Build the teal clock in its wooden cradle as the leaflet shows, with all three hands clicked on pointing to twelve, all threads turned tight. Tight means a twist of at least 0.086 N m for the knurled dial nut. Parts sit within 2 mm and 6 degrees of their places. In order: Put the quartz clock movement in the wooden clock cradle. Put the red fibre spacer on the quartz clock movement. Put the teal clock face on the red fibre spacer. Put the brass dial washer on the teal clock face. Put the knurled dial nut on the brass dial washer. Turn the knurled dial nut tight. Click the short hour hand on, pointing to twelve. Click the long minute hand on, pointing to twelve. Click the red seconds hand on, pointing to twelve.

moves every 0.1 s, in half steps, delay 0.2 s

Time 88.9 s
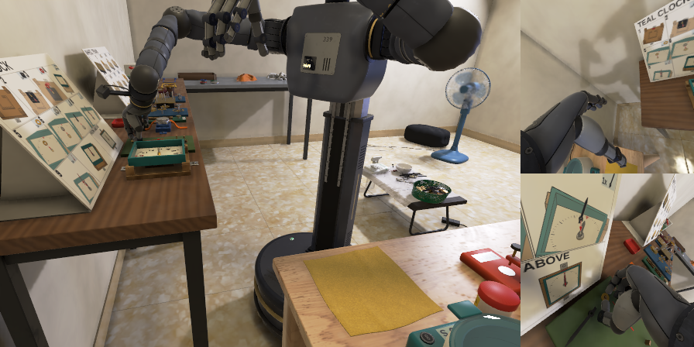C523 R403574477499600501436499577005t518531607i518559608m506544574r490540566l479539559e430489527 L489504385500600500569500572096t515512623i521394624m504394625r487393622l472396602e572499386

R500494500t500504498i501494497m500500497r500500497
R502484500m500500497r500500497l501501497
R502476500m500500497r500500497
R500472500
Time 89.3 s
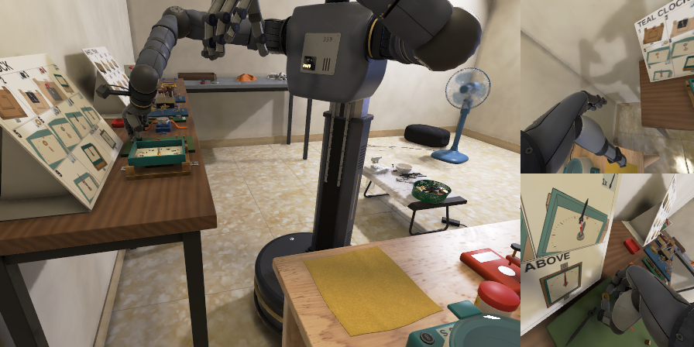C523 R403573477499600501436499577004t519532607i518559608m506544571r490540563l479539556e430489527 L489504385500600500569500572096t515512623i521394624m504394625r487393622l472396602e572499386

R500472500m500500497r500500497l500500498
R500474500498500498500
R500480502t499504497m500500497r500501497l500500498
R500490502
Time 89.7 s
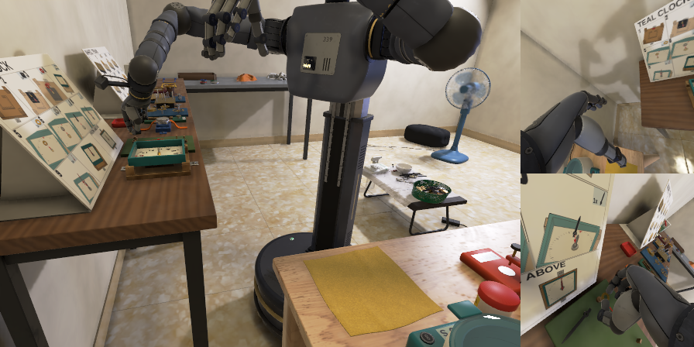C523 R403568477499600500436499577004t519532607i518559608m506544567r490540559l479540553e430486528 L489504385500600500569500572096t515512623i521394624m504394625r487393622l472396602e572499386

Rm500500497l500501499
Rm500501498r499501499
hold
R502494496500496500500
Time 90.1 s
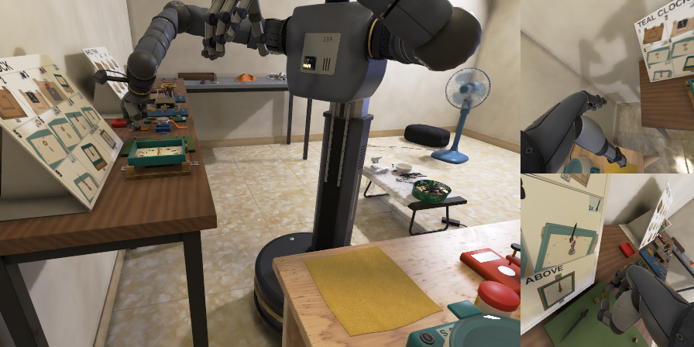C523 R403566477500600500436500577004t519532607i518559608m506544564r490541557l479540552e430485530 L489504385500600500569500572096t515512623i521394624m504394625r487393622l472396602e572499386

R507482491500488500500i501493497r500501499l500501499
R520478476500480500500
R536484457500474500500
R547492438500470500500t500502500i500497500r500501500
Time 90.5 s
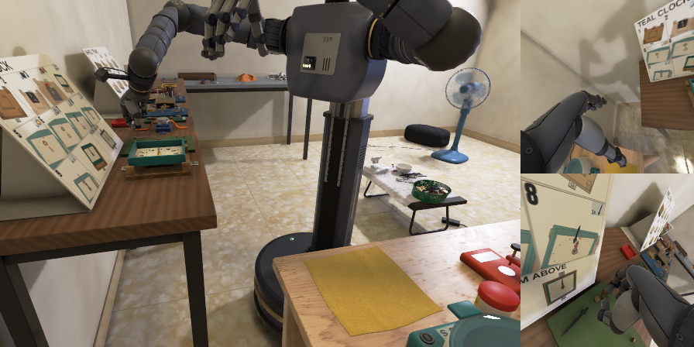C523 R404563475500600500432500573001t518534605i519555607m506545563r490542556l478541551e431484530 L489504385500600500569500572096t515512623i521394624m504394625r487393622l472396602e572499386

R552496430500470500500t500501502i500499502m500499511r500498510l501498509
R536500455500480500500t500503502i500499502
R513502485t500504501i500499501
Rt500504500l500500502
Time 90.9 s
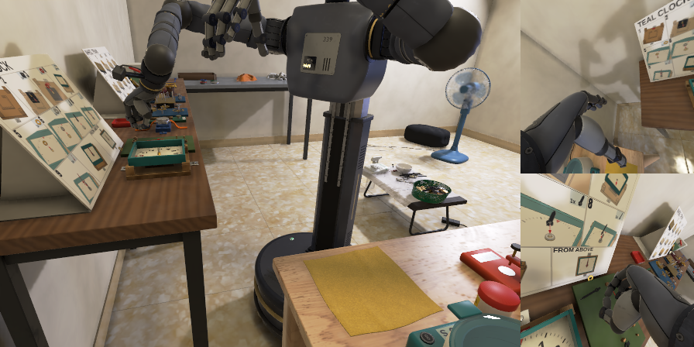C523 R415562462500600500417500556000t518537606i519552608m506543572r490540564l479539558e433482522 L489504385500600500569500572096t515512623i521394624m504394625r487393622l472396602e572499386

Rt499500500i500504500 B500500500
R494502501498506502500t500491500i499512499
R488506503496516504500t500487501i498515500
R482510504494522505500t500488502
